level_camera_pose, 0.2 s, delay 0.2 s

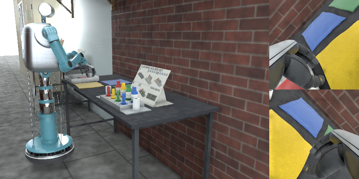R -444 413 2445, 0 100 -1, 88 0 47, 32, tips 15 24 124, 21 71 125, 4 71 126. L -537 413 2622, 0 100 0, -88 -1 -47, 32, tips 15 -24 124, 21 -71 125, 4 -71 126. Base. Camera 532, 0 22 98, 100 0 0
R389603861500600499588500547032t500500500i500500500m500500500 L366603905500600500412499453032t500500500i500500500m500500500 B500500500

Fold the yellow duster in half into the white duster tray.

R390616861500600500589500545033t500499500 L368615906500600500411500454033t500501500
